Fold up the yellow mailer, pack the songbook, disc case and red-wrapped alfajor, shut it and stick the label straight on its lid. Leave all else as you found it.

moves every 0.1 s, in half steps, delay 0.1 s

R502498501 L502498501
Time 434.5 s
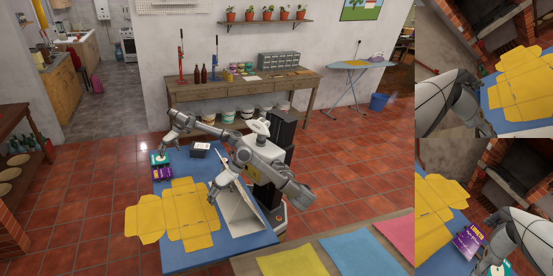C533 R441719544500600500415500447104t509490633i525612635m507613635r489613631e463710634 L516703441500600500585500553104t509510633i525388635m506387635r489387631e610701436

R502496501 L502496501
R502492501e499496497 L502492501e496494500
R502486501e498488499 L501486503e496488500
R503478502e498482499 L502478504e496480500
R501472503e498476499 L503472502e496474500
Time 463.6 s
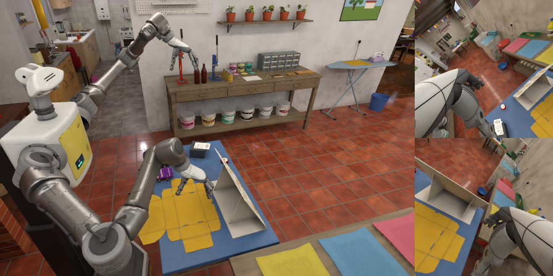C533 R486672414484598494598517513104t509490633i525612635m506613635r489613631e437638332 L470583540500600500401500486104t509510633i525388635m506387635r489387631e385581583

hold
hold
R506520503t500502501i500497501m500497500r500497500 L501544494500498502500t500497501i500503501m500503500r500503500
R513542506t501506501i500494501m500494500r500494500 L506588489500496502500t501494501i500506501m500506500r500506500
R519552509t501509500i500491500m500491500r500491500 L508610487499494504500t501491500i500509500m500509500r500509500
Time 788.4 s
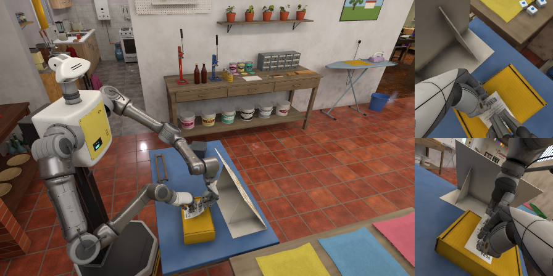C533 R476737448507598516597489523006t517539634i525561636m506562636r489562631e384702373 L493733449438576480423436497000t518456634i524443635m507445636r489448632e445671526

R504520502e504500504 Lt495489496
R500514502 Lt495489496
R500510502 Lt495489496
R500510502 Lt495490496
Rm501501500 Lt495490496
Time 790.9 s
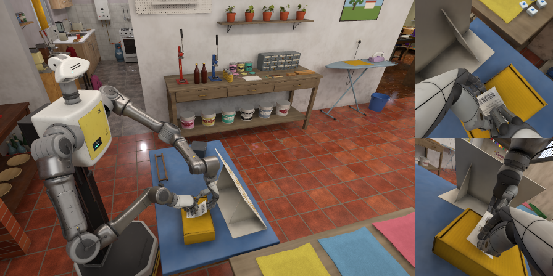C533 R477739448509598517597487523003t517542634i524559635m506564636r489562631e384703374 L494732450438576480423436497046t513485633i525422636m507424636r489423631e445670526

Rt498488502i501503500 L510486502t498511501i500502500
Rt498487502m501502501 L516476503t499507501
Rt498492502m500500501 L522468505t500502501m500499499
Ri500502500m500497500 L520462509t500497501
Ri499500500m500496499 L517452513t502486500
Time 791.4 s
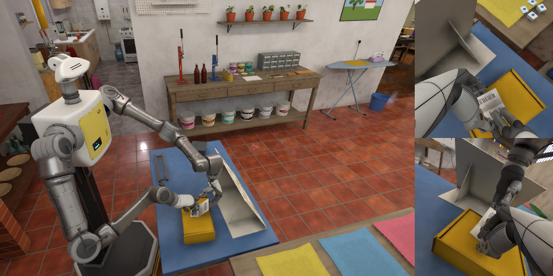C533 R477739448509598516596488523010t516538635i525562635m507566636r489562631e384703374 L499726450438576480423436497052t512491635i525424636m507424636r489423631e447666524

Ri500499500m500496499 L505444530t503485499
L494434550t502488499e515486563
L490446552t501494499m499500500
Rt499493502 L493472532
hold
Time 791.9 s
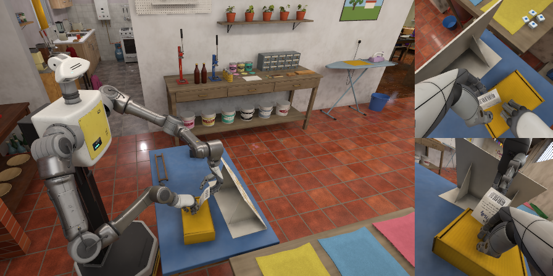C533 R477739448508598516597488523007t517539635i525561635m507562635r489562631e385702373 L499713459439576479422437497035t514475634i525424636m506424635r489423631e450663536

hold
hold
Lm501500500
Rt499493501
hold
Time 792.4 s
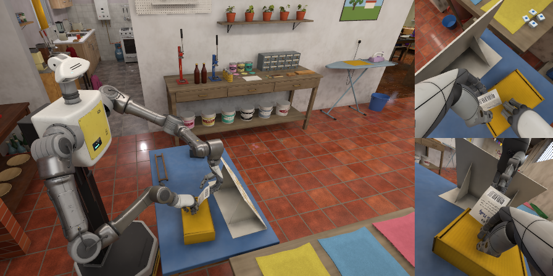C533 R477739448508598516597488523006t517539635i525561635m507562635r489562631e385702373 L499713459438576480423436497035t514475634i525424636m506424635r489423631e450663536

L500500502
hold
hold
hold
hold
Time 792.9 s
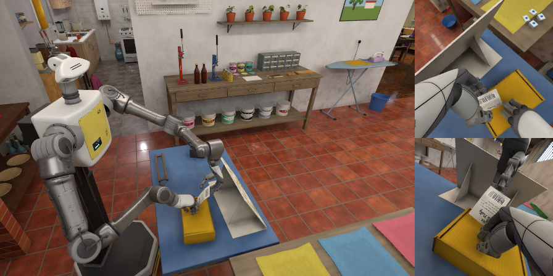C533 R477739448508598516597488523007t517539634i525561635m507562635r489562631e385702373 L499714459438576480423436497035t514475634i525424636m507424635r489423631e450663536

R486480501t498490501i500504500m500504500r500504500
R472456497500500502500t497485501i500507500m500507500r500507500
R450450494494500508500i500510500m500510500r500510500 Lm500499501
R424466491489502516500t499495499i500511500m500510500r500511500
R407480490485502523500t499496499i500511500m500511500r500511500
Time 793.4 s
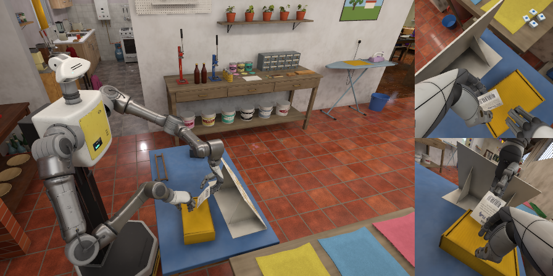C533 R467732446502599513597495523031t514525635i525572635m507572635r489573631e383701370 L499714459438576480423436497036t514475634i525424636m507423636r489423631e450663536

R403486490485502525500t499494499i500511500m500511500r500511500 L496498502
R403488490485502525500t499491499i500511500m500511500r500511500e497492488 Lm500501500
R403490490483502525500t499491499i500510500m500510500r500509500e498492490
R403492488483502525500t499494500m500506500r500506500e498496496 Lm500501499
R407492490485502525500
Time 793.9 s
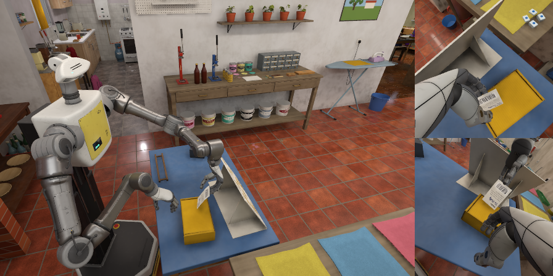C533 R442729442482598500596518519058t513514634i525588635m507588635r489588631e379699366 L499714459438576480423436497035t514475634i525424636m507424636r489423631e450663536

R440494495491502516500
hold
hold
hold
Lm499499500
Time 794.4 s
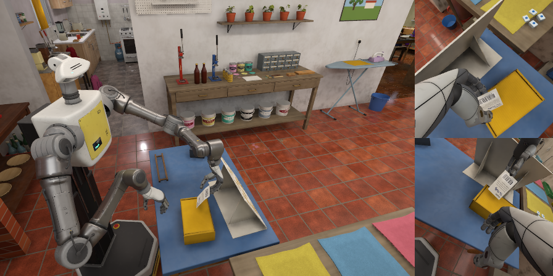C533 R434728441475597496595525518059t512513634i525589635m507589635r489589631e379700367 L499714459438576480423436497035t514475634i525424636m507424635r489423631e450663536

Rt501507501i500508500m500503501
Rt505533500i501521497m500518503r499509500
Rt511561489i502545486m499547496r498525499
Rt515577469i503553474m498564480r495546490
Rt513560466i502536479m498552474r494550479 Lm501500501
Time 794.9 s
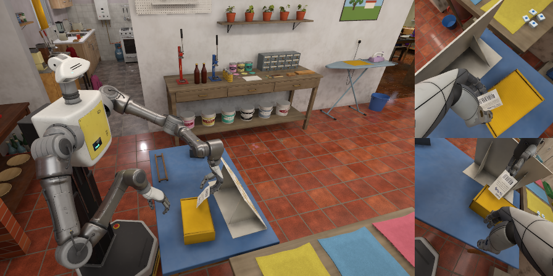C533 R434728441475597496595526518048t523572625i527635622m506637632r486617630e379700367 L499714459438576480423436497035t514475634i525424636m506423635r489423631e450663536

Ri501515488r495532482
Rt503511490i501507493m499510490
Rt501503497i500506494m500504496r499509492
Ri500504495
Rr500505495 Lm500512500
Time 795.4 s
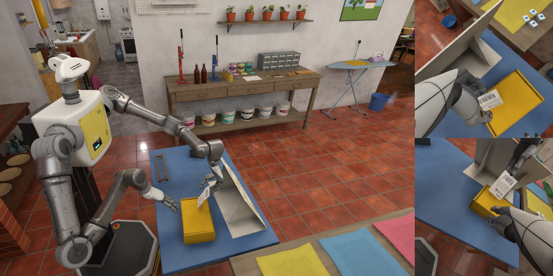C533 R434728441475597496595525518040t530604601i529655605m505666610r481655607e379700367 L499714459438576480423436497035t514475634i525424636m507423636r489423631e450663536

Ri500502497 Lm500510501
Ri500503497r500501499
hold
hold
Ri501501498
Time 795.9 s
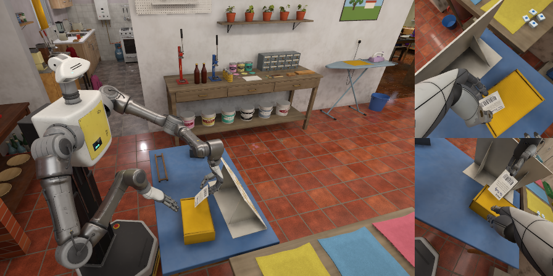C533 R434728441475597496595525518040t530605601i529656604m505666610r481657605e379700367 L499714459438576480423436497030t514475634i525424636m507433637r489423631e450663536

Ri500500499
Ri500499500
Ri500499501r500500499
hold
Rr499500500
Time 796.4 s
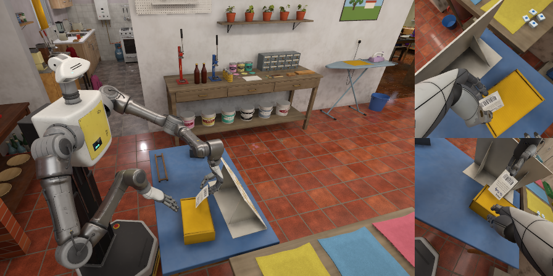C533 R434728441475597496595525518039t530605601i529655604m505666610r481656605e379700367 L499714459438576480423436497030t514475634i525424636m507433637r489423631e450663536

hold
Rr500500501
Lt502489500i500509500m500497498
Lt502485500m499514494
Rr500501498 Li500509500m499517493
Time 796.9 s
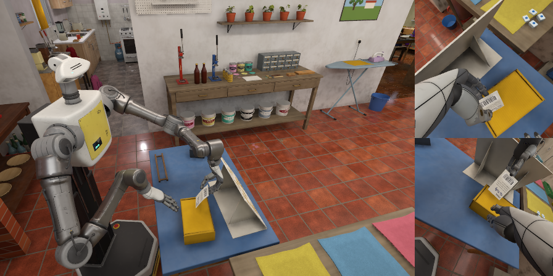C533 R434728441475597496595525518039t530605601i529655604m505666610r481657605e379700367 L499714459438576480423436497017t516466634i525431636m506435635r489423631e450663536

Lt501494500i500507500
hold
Rr500501498
Rr500502497
hold
